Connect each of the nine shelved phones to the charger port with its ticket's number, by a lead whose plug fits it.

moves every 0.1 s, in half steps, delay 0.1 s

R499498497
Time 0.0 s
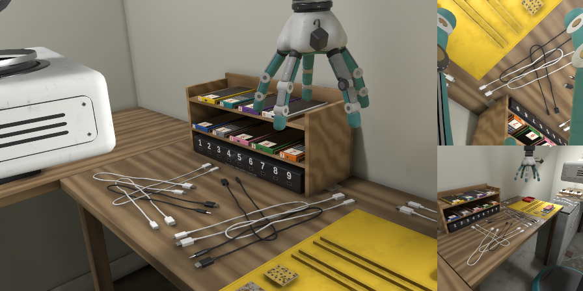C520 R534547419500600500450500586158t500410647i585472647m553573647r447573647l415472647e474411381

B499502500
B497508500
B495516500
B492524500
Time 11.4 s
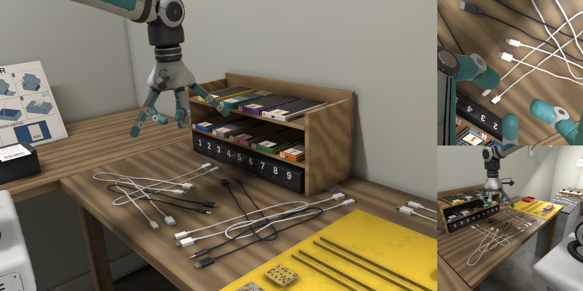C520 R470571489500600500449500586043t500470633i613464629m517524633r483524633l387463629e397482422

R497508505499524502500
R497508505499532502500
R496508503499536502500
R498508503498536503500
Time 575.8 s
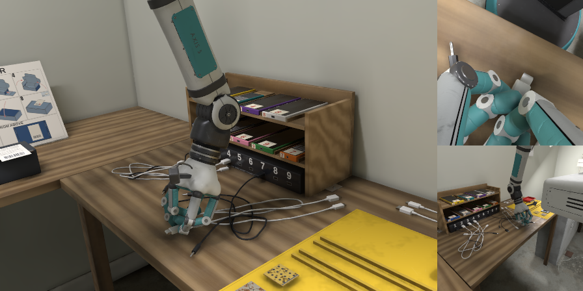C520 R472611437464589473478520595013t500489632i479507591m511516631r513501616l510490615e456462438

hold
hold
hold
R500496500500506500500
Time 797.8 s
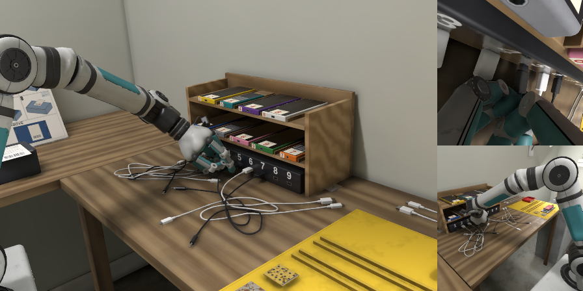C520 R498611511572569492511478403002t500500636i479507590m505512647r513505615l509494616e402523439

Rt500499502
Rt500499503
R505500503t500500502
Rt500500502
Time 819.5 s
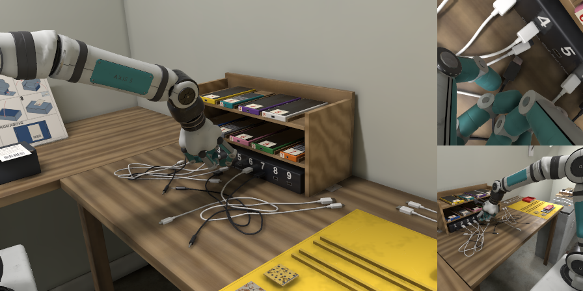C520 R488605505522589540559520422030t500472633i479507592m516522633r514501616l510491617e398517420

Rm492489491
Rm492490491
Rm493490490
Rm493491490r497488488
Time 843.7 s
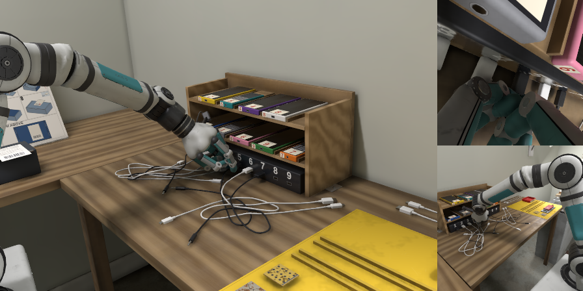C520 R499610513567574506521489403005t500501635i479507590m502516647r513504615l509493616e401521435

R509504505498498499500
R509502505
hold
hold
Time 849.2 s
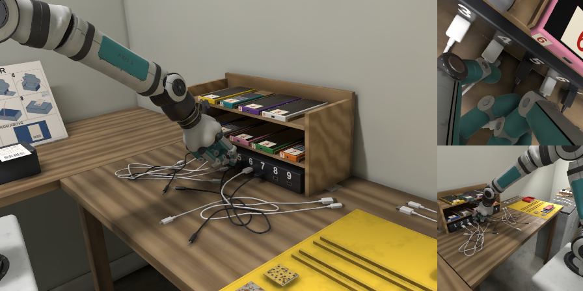C520 R495604510545585528537511408031t500470644i479507590m515521647r513503614l508493616e404501429

Rt500497502
R490490492498500503500
R477478483493500508500t500498501
R465468464490500513500
R458466444488502518500
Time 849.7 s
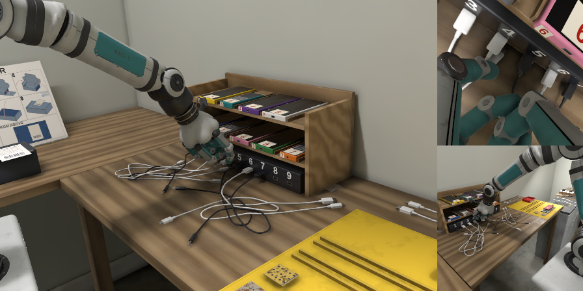C520 R490601506540588525536509407033t500467646i479507590m515521647r513503614l508493616e400499426

R464476425487502516500
R475492413491500511500
R484502406492500510500
R486506403493500508500
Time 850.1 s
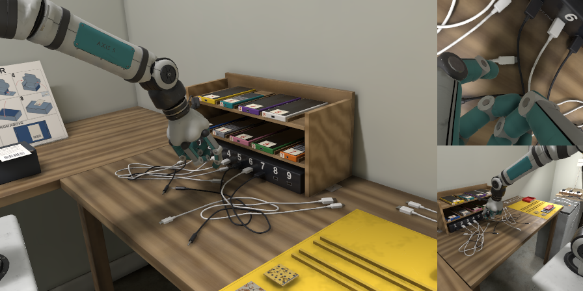C520 R484598490533593519535506407033t500467646i479507590m515521647r513503614l508493616e395497420

R486506403493500508500
R485506404493500508500
R485506404493500508500
R486506405493500508500
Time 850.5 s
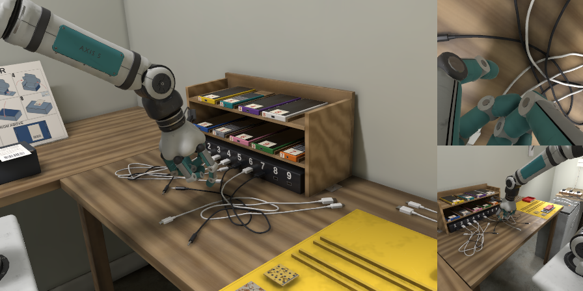C520 R481600467527595514535504407033t500467646i479507590m515521647r513503614l508493616e386495410

R488504418494500506500
R489502437494500506500
R494502462
R497500485
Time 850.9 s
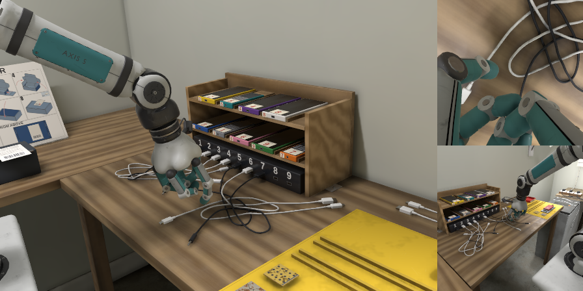C520 R479601453523597511535502407033t500467646i479507590m515521647r513503614l508493616e382495408

hold
hold
R501500498
hold
hold
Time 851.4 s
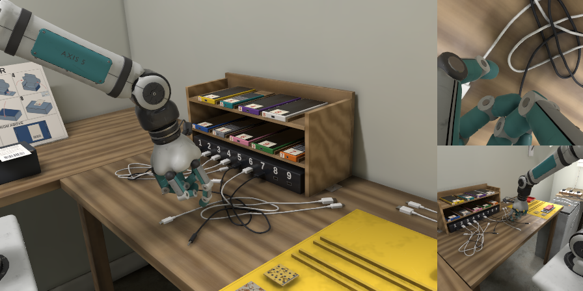C520 R479601452523597511535502406033t500467646i479507590m515521647r513503614l508493616e382495407

R503500499
hold
hold
hold
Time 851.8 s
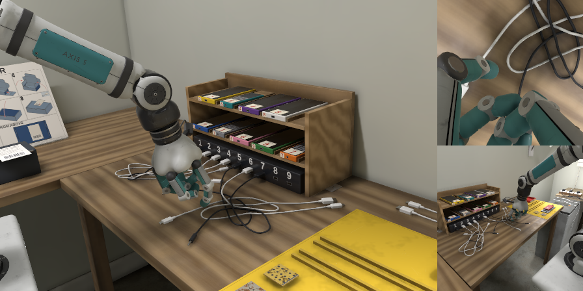C520 R479602452523597511535502406033t500467646i479507590m515521647r513503614l508493616e383495408

Rt500514500m494492501
Rt500514503m494492500
Rt500516502m494492500
Rt500514500m494491499
Rt500510498
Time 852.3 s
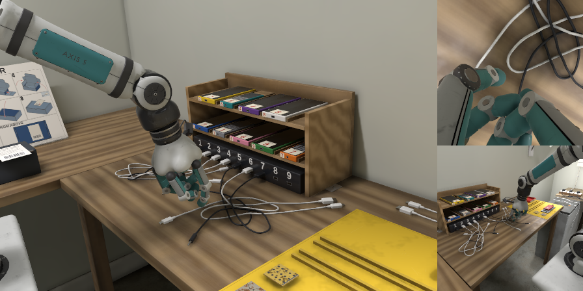C520 R479602452523597511535502406016t500482649i479507590m510514647r513503614l508493616e382495408

hold
Rm498498499
Rt500502499
hold
hold
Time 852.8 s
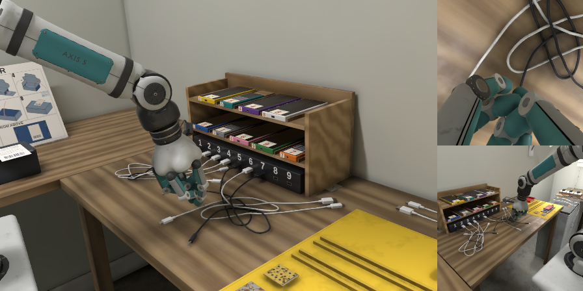C520 R479602452523597511535502406005t500491646i479507590m506508646r513503614l508493616e382495408

hold
hold
R498498499
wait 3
R504502500499494502500
R510506506497484501500
R517512510496476503500
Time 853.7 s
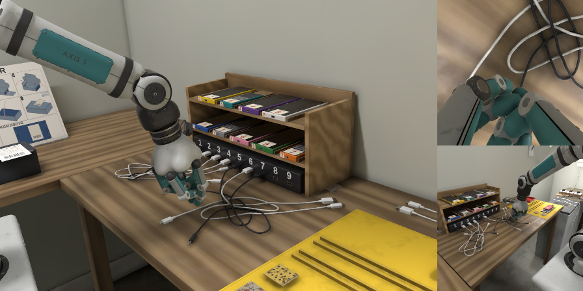C520 R479602453522597511539502408005t500491646i479507590m506508646r513503614l508493616e384495409

R521514512495470504500
R524516511495466504500
R521516512496466503500
R516516509496472503500
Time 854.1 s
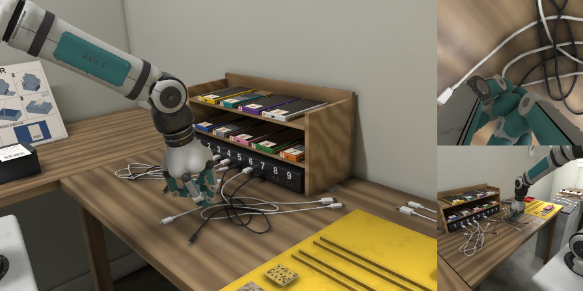C520 R483605456517598511556500417005t500491646i479507590m506508646r513503614l508493616e391495411

R511516504497480501500
R506518501500486500500
R499516497500490500500
R492510493
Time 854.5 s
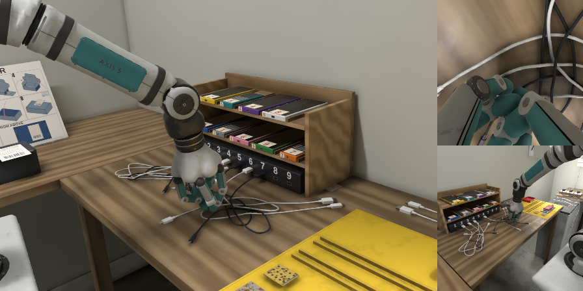C520 R486610457514598512570499429005t500491646i479507590m506508646r513503614l508493616e397497414

R490504490500498500500
R484500487
R481498485
R473498483
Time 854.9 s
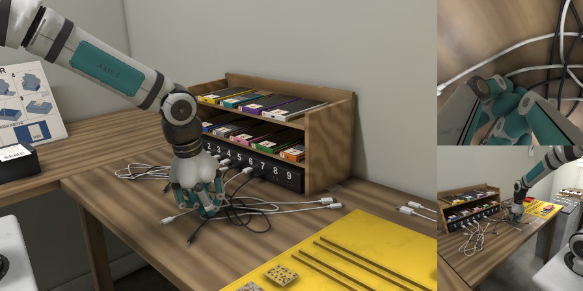C520 R484611455514598512571499430005t500492646i479507590m506508647r513503614l508493616e395496413

R466498479
R464498475
R462498474
R463498477
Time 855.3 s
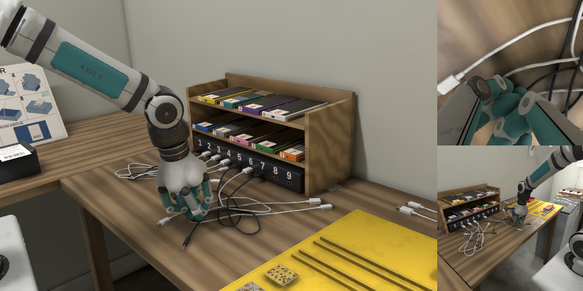C520 R476611451514598512571499430005t500492646i479507590m506508647r513503614l508493616e387495409

R466498479
R478494486
R492488493500502500500
R504470500500506500500
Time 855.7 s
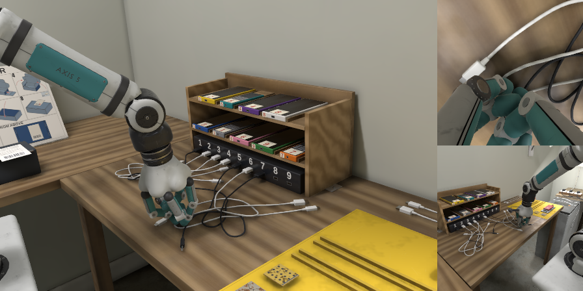C520 R470610447514598512571499430005t500492646i479507590m506508647r513503614l508493616e381495407

R508454502500510500500
R508454502500510500500
R506462501500510500500
R504478500
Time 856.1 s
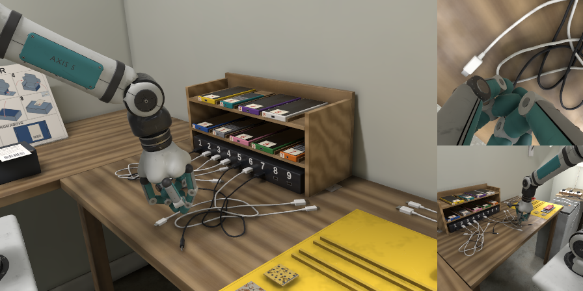C520 R472602448515598512567499426005t500492646i479507590m506508647r513503614l508493616e378495406

hold
hold
hold
R499512502502496501500
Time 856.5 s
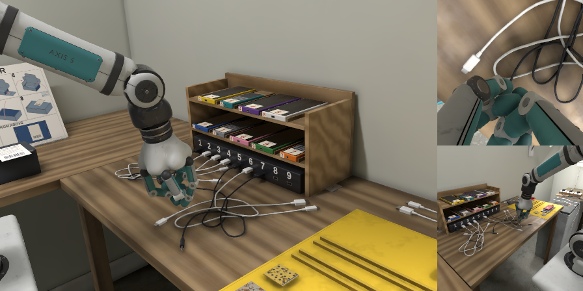C520 R472600448515598511565499424005t500492646i479507590m506508647r513503614l508493616e378495406

R499526506502492501500
R500536509500488500500
R499540511500488500500
R497534505500492500500
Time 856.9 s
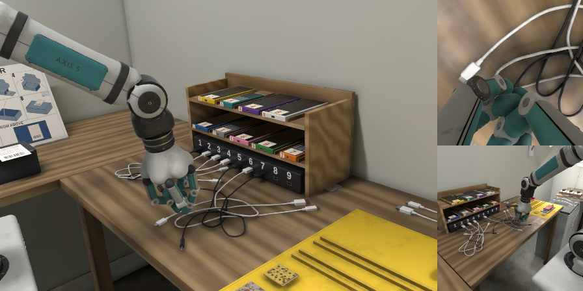C520 R472607450513598513571499429005t500492646i479507590m506508647r513503614l508493616e382495408

R497522501
R496512495
R491508491
R484502484
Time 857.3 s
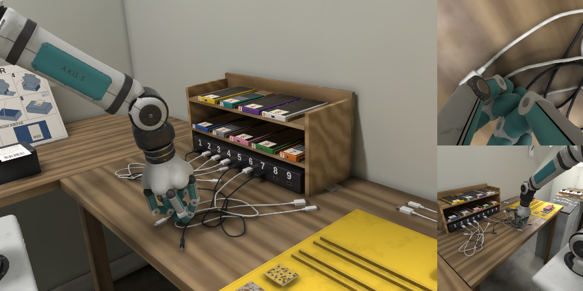C520 R471611450513598513572499430005t500492646i479507590m506508647r513503614l508493616e384495408

R474500476
R469500474
R471498475
R478496481
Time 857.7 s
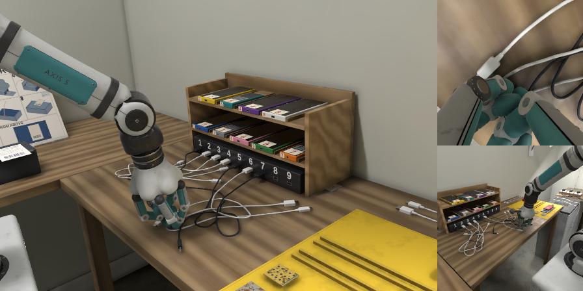C520 R466611445514598513572499430005t500492646i479507590m506508647r513503614l508493616e378495406

R490490490
R499474497
R504460500
R503458502
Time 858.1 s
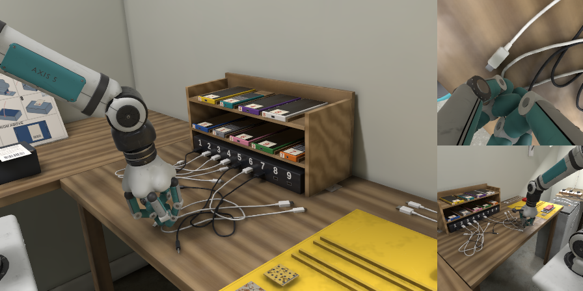C520 R464606443514598513572499430005t500492646i479507590m506508647r513503614l508493616e372495404

R503466502
R503480499
hold
hold
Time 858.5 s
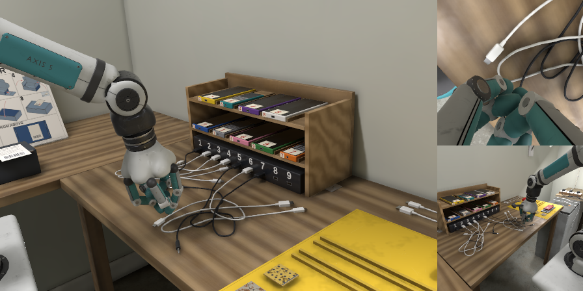C520 R464601444514598513572499430005t500492646i479507590m506508647r513503614l508493616e370495403

hold
hold
R520500502503500499500
R541500505505502498500
R562500507505504498500
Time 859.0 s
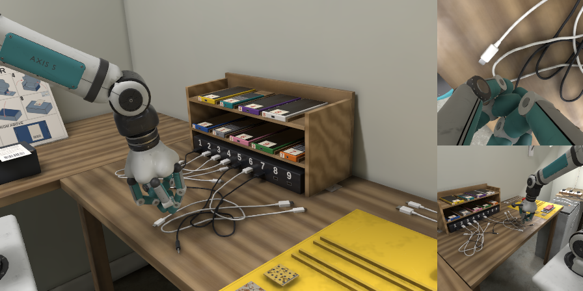C520 R469601444514598515571500430005t500492646i479507590m506508647r513503614l508493616e374495405

R577500511506504497500
R584500510507504495500
R585500508509504496500
R584500510509504496500
